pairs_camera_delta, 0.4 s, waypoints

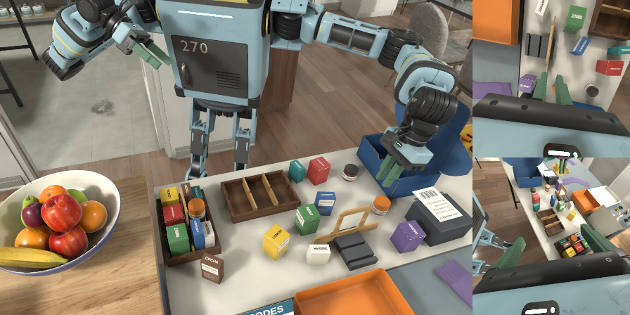R -196 -252 845, 75 63 19, -5 34 -94, 110. L 371 53 801, -22 79 58, -24 -62 75, 17. Base. Camera 786, 1 -73 -68

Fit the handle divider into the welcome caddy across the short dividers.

R: position x=+0 y=+0 z=+0 | L: position x=-46 y=+8 z=-32 rotation rx=+3.5 ry=-0.8 rz=-3.2 | base forward=+0 left=+0 turn_left=+0.0
